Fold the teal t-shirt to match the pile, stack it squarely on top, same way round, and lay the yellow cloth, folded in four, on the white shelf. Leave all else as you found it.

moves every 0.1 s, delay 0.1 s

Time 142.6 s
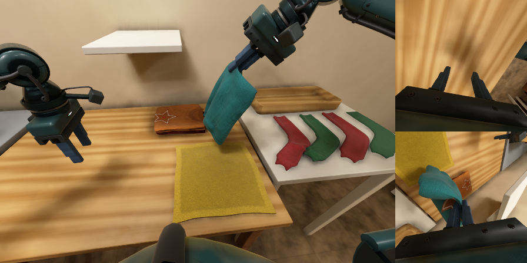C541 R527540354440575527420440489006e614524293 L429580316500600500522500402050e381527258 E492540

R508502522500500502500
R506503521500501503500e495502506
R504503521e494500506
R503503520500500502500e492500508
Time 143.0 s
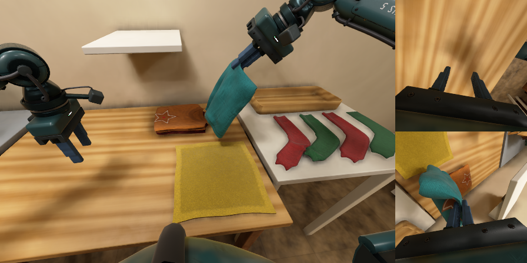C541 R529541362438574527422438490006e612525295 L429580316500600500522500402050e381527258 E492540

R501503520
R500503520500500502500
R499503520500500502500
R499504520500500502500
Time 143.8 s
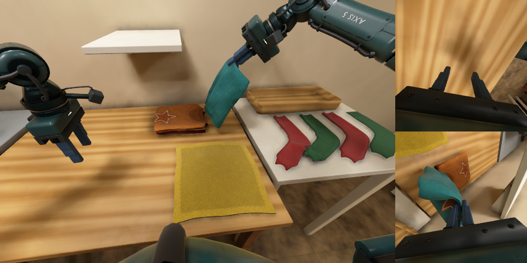C541 R528544380434570526426434490006e603528304 L429580316500600500522500402050e381527258 E492540

R498505520
R498504518500501502500
R498503513
R499503509
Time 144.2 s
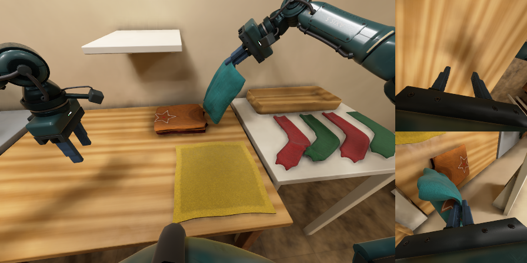C541 R527546387432569526427432491006e597529308 L429580316500600500522500402050e381527258 E492540

hold
R500500501
hold
hold
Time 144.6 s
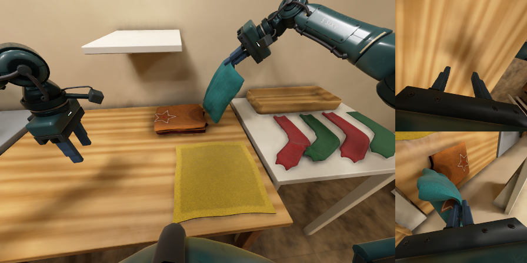C541 R527546388432569526427432491006e596529308 L429580316500600500522500402050e381527258 E492540

hold
hold
hold
hold
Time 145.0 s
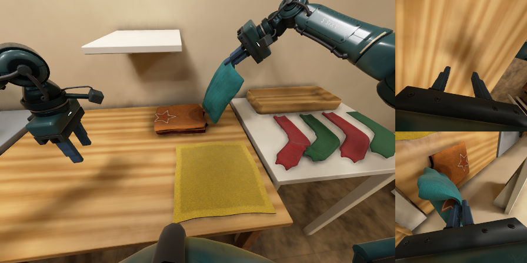C541 R527546388432569526427432491006e596529308 L429580316500600500522500402050e381527258 E492540

hold
hold
hold
hold
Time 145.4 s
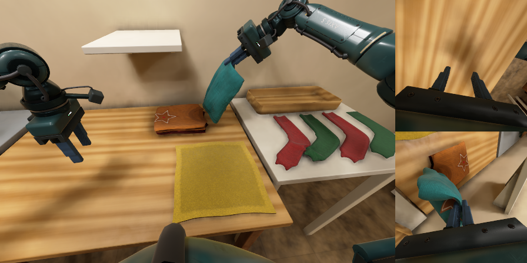C541 R527546388432569526427432491006e596529308 L429580316500600500522500402050e381527258 E492540

hold
hold
hold
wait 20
R497500500
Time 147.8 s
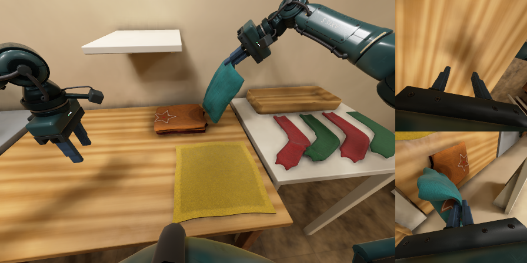C541 R527546388432569526427432491006e596529308 L429580316500600500522500402050e381527258 E492540

R492501500500499501500
R486503499
R483505499500500501500
R482506498500500502500
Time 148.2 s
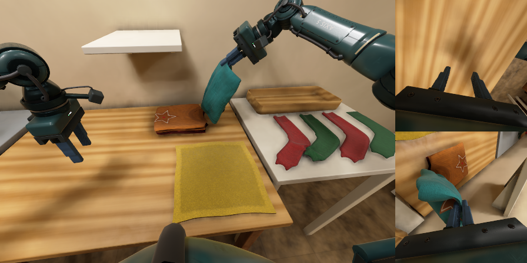C541 R521548388431568526428431491006e594530310 L429580316500600500522500402050e381527258 E492540

R482506498e496500502
R483506498500500501500
R483506498500500501500
R483508498
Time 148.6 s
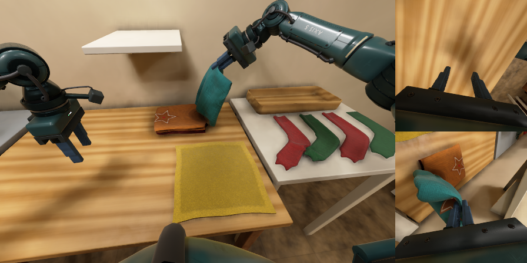C540 R515550387430567526429430491006e592530311 L429580316500600500522500402050e381527258 E492540

R483508498500500501500
R485509498
R485511498
R485512498
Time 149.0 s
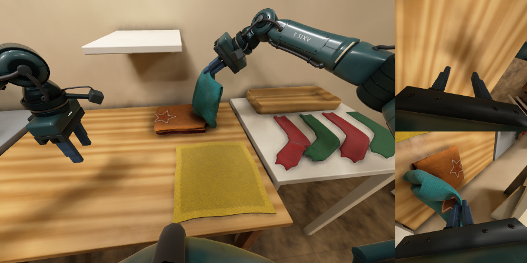C541 R508554386430566526430429491006e590532312 L429580316500600500522500402050e381527258 E492540

R485512498
R486511499
R486512499
R485512498
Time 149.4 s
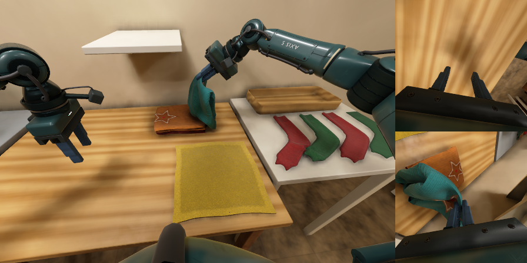C541 R501560385430566526430429491006e587534313 L429580316500600500522500402050e381527258 E492540

R486513498500500499500
R487512499
R487513499500500499500
R487514498500500499500
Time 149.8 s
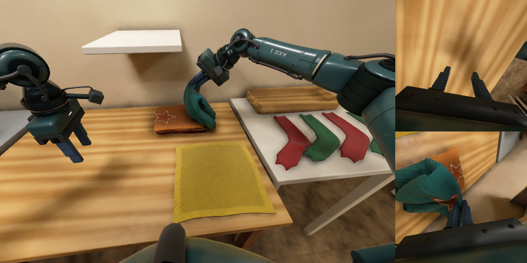C541 R495565385430567525429430491006e584535315 L429580316500600500522500402050e381527258 E492540

R488513499500500499500
R492507499
hold
hold
